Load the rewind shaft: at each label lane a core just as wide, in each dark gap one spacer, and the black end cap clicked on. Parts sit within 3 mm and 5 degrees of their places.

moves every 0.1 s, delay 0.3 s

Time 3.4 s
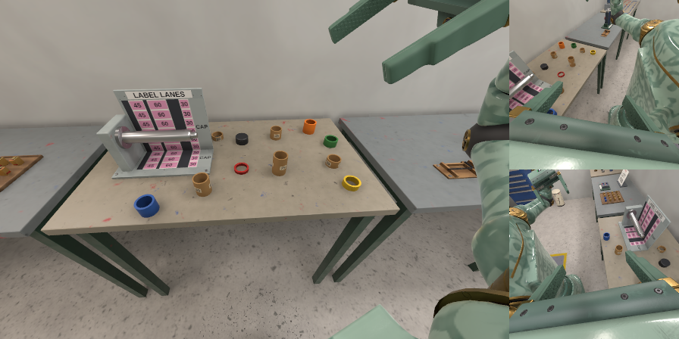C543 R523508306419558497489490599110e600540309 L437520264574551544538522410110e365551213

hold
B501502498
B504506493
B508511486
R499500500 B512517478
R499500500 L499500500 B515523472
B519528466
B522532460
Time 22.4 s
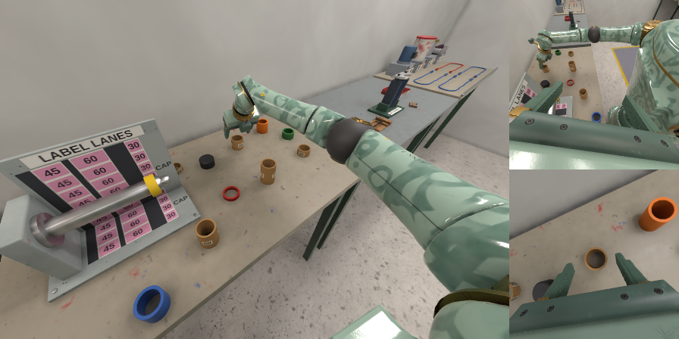C543 R482595400479587545591500542076e545551324 L437520263574551544538522410110e365551213

R499517504
R499513503
R498509502
R499504501
hold
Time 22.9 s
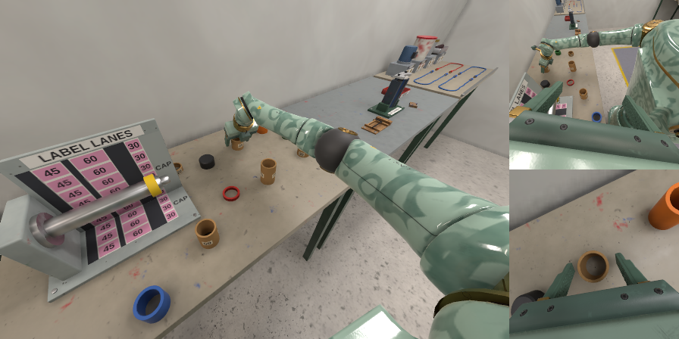C543 R481606403479586546591500542076e539555322 L437520263574551544538522410110e365551213

hold
R501499499500500500466
hold
hold
R500500500
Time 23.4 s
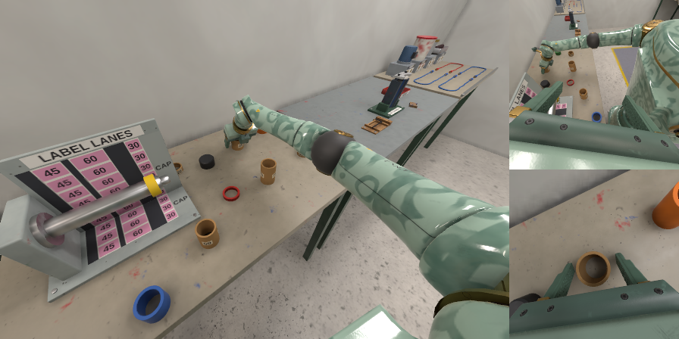C543 R481608403479586546591500542073e537556322 L437520263574551544538522410110e365551213

hold
R500500500500500500493
R500500500500500500504
hold
hold
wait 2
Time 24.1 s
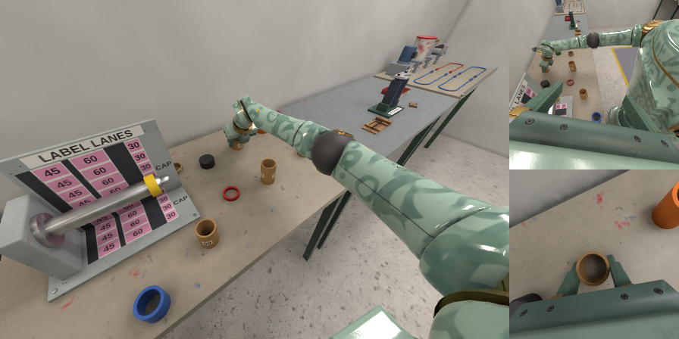C543 R481608403479586546591500542047e537556322 L437520263574551544538522410110e365551213

R500492490498500502500
R500485480495501504500
R500483475492503506500
R497485474489504508500
R494487473486505510500
R492488473485505511500
R490489472485505511500
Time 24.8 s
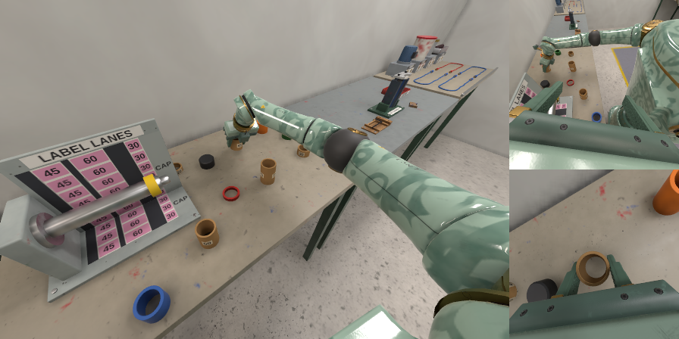C543 R480603395474588540592509539047e544556323 L437519263574551544538522410110e365551213

R490491472486505511500
R489492473486505511500
R488493473486505511500
R487493473486505512500
R487493473486504512500
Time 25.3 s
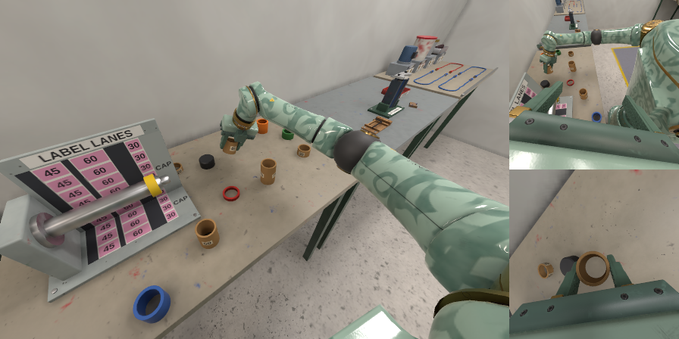C543 R475597381459589520590536524047e551557323 L437520263574551544538522410110e366551213

R488492473485504512500
R488491473485504511500
R488491473486504511500
R488492473486505512500
R488492474486505512500
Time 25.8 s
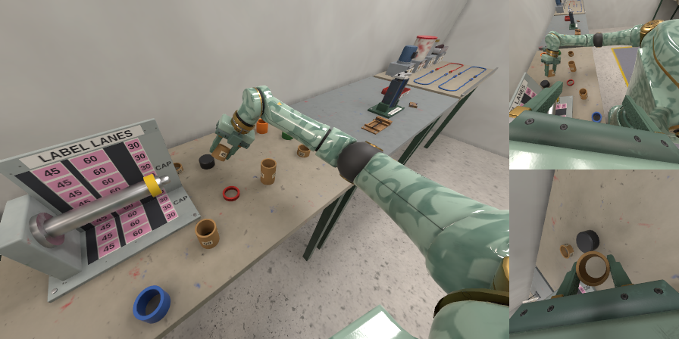C543 R468594367442581502581558504047e554563321 L437520263574551544538522410110e365551213

R488492475486504512500e500523489
R487492475487504512500
R486493475487504512500
R487492475486504512500
R487492476486504512500
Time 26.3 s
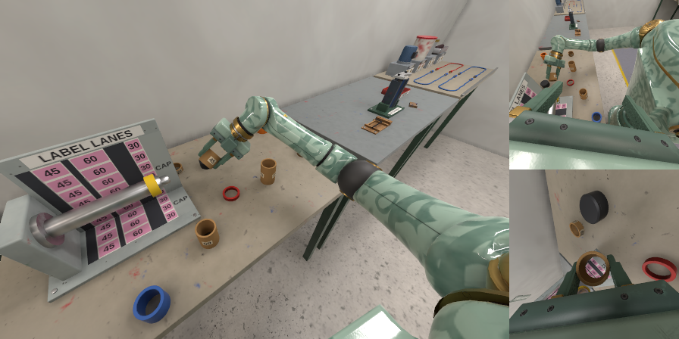C543 R461590353425566489566572481047e556573317 L437520263574551544538522410110e365551213

R487492477487504511500
R487492479488504511500
R487491480490503510500
R488492481492503508500
R489493483494502505500
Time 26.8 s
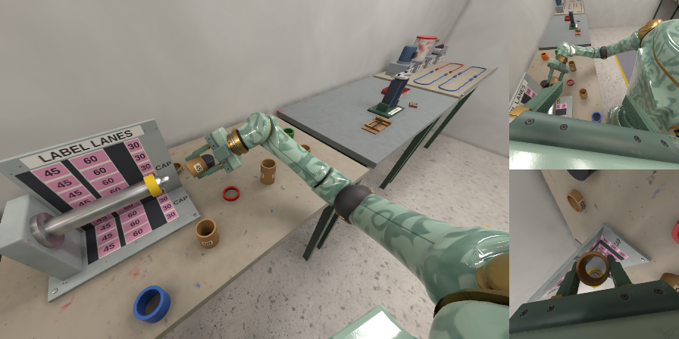C543 R453586341412545483548577458047e555585310 L437520264574551544538522410110e365551213

R491495485497501503500
R495497491
hold
R500499499
hold
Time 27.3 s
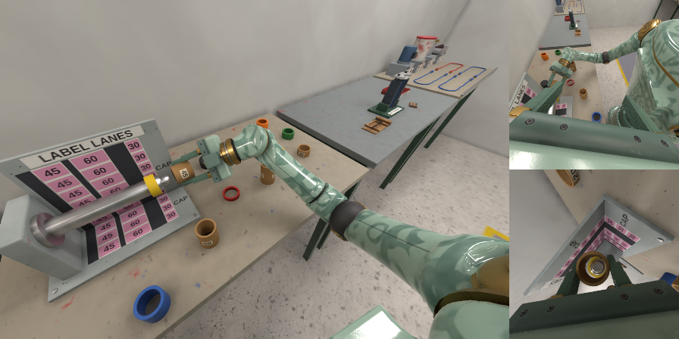C543 R447583332407533482538577448047e552592304 L437520264574551544538522410110e366551213

R499499498
R493500494499499499500
R486501489
R485500488
R488499490
R488499491
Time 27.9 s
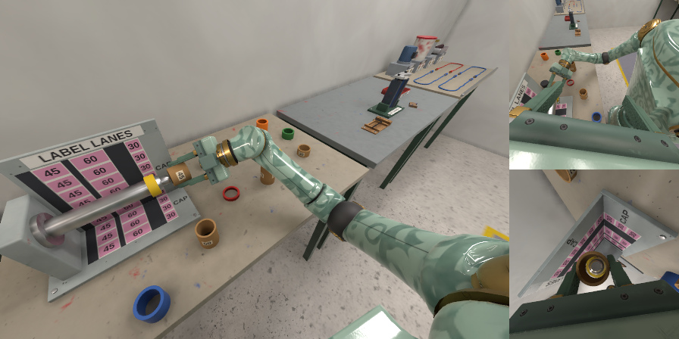C543 R445583330408534481539576448047e551592303 L437520264574551544538522410110e365551213

R487499490
R484499487
R482499485
R483499486
R487499488
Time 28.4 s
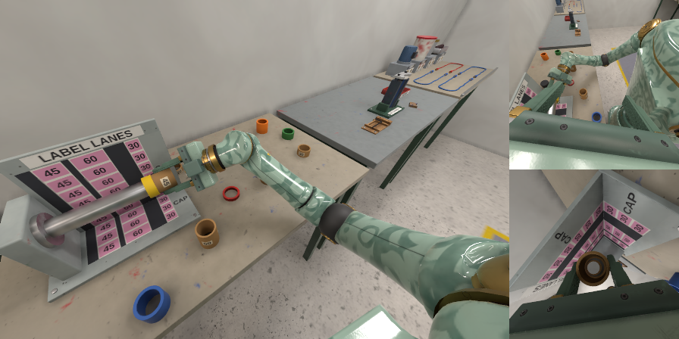C543 R437583325408534481539576448047e545593302 L437520264574551544538522410110e365551213

R493499493
hold
hold
hold
R501499499500500500528
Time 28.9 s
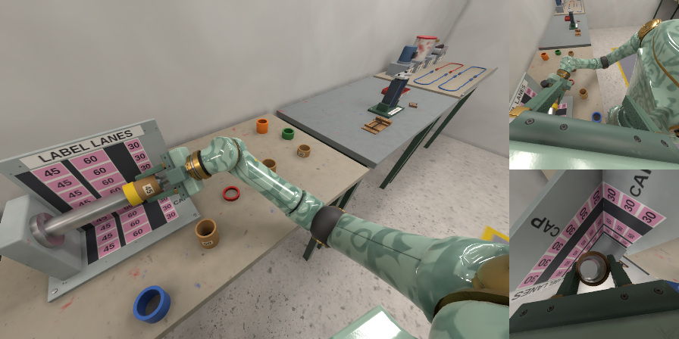C543 R430583320408534481539576448048e540593301 L437520263574551544538522410110e366551213

hold
hold
hold
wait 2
R509497502503499498500
R518494505505497495500
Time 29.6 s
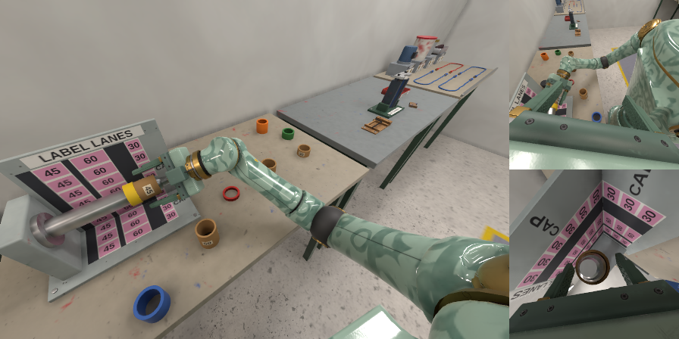C543 R430583319408534481539576448076e540594301 L437520264574551544538522410110e366551213

R521494506508496492500
R520496505511495490500
R520497504512494488500
R521497506512493488500
R521498507513493488500
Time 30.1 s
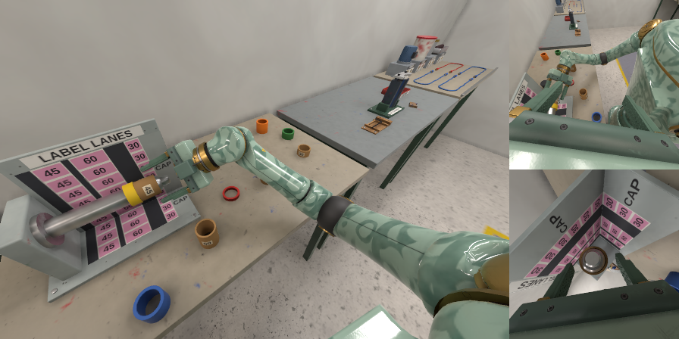C543 R437581322412543481547576456076e544590305 L437520263574551544538522410110e365551213

R522499506513494488500e509476515
R522499506513494487500e509476513
R522500506513493487500
R522503507513493488500
R521505507513494488500
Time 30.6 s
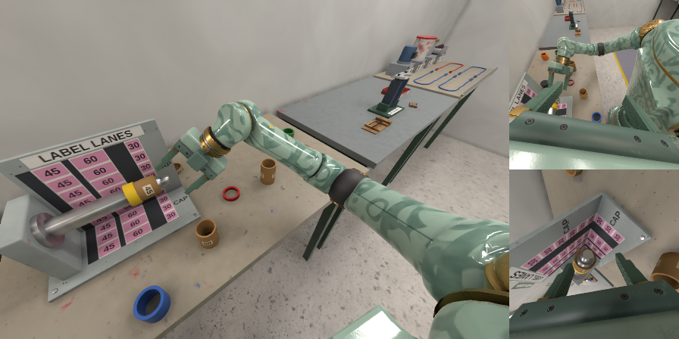C543 R449580325426566484568571480076e550577315 L437520264574551544538522410110e365552213

R520508507513494488500
R519511507513494488500
R519513507513493488500
R519513507513493488500
R518513507513494488500
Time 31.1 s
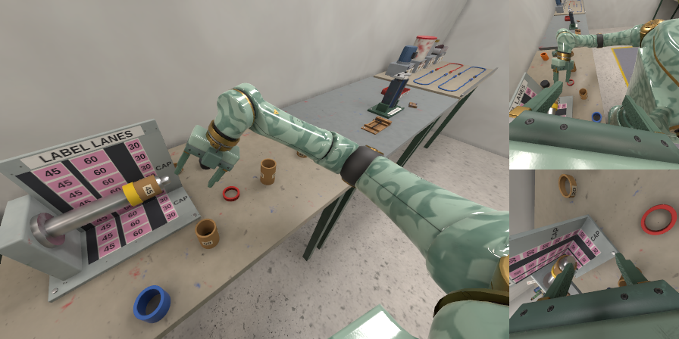C543 R460583329445583494583556504076e555565321 L437520264574551544538522410110e365552213

R517514506513494488500
R516515506513494488500
R516515506513494488500
R516514505512494488500
R515513505512494489500
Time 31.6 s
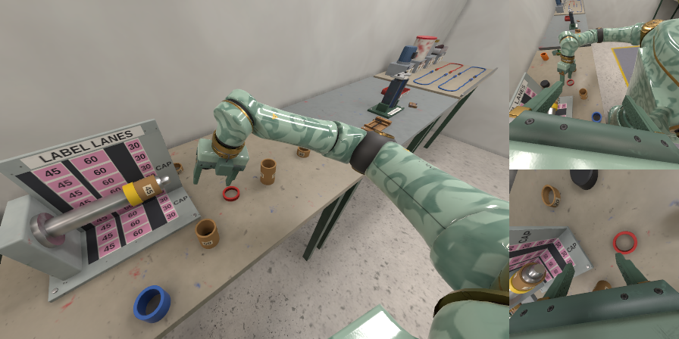C543 R470590333464593509591532526076e558557323 L437520264574551544538522410110e365552213

R514513505511495490500
R513512505509496492500
R513511505506497494500e504491501
R512510505504498496500e507492501
R508506503503499498500
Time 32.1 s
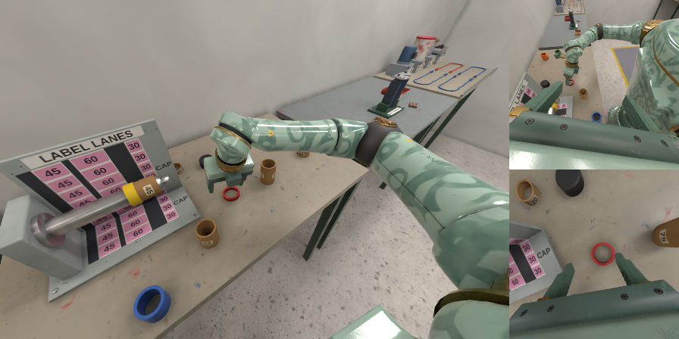C543 R478598336482595527592507540076e559552324 L437520264574551544538522410110e365552213

R503502501
hold
hold
R497507500499500500500
R495514502
R495516502
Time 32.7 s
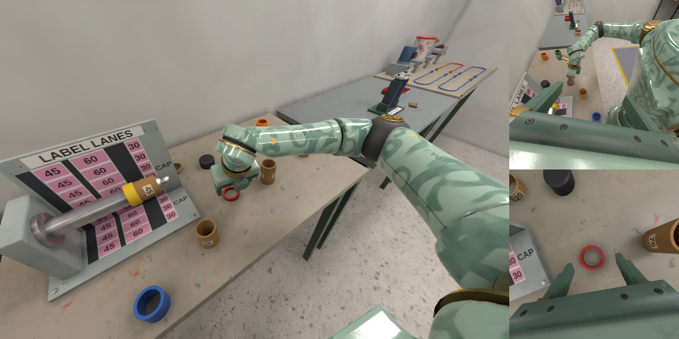C543 R482601338486594532591500542076e561549324 L437520264574551544538522410110e365552213

R497514501
R498511501
R499508501
hold
hold
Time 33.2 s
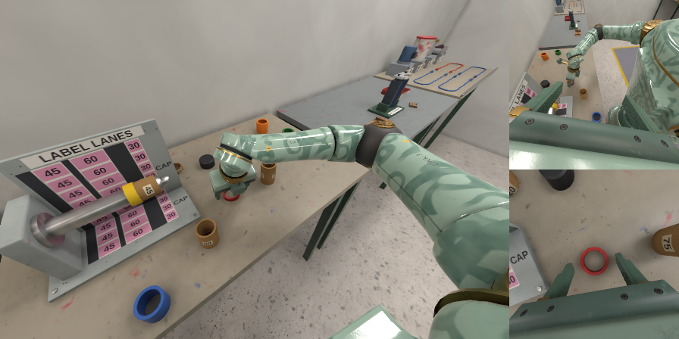C543 R480608338486594531591500542076e559553324 L437520264574551544538522410110e366552213

R500499500500500500465
hold
hold
hold
hold
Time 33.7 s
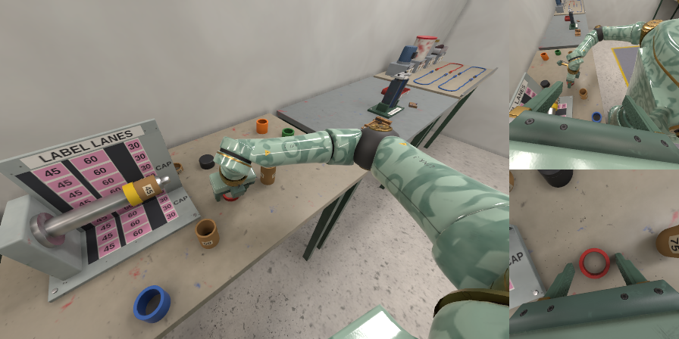C543 R479610339486594531591500542061e559554324 L437520264574551544538522410110e365552213

hold
R497493498497501503500
R493488497494502506500
R491487496490503508500
R491488496488504510500
R491489496486504512500
R490489497486504513500
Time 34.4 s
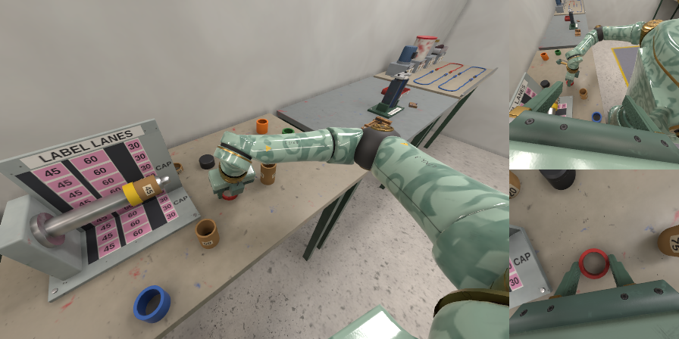C543 R478607338482595527591505541052e559554323 L437520264574551544538522410110e365552213

R488490497486504513500
R487490497486505512500
R487490497485505512500
R487490497485505512500
R487489497486504512500
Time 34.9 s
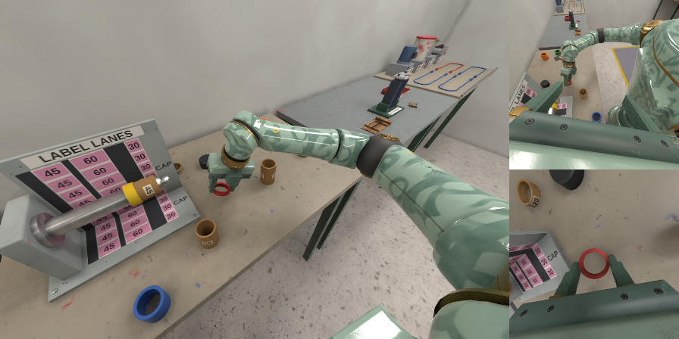C543 R472602337463593506590534529052e562560322 L437520264574551544538522410110e365552213

R487489497486504512500
R488489497485505512500
R488489498485505512500
R487489497486505512500
R486489496486504512500
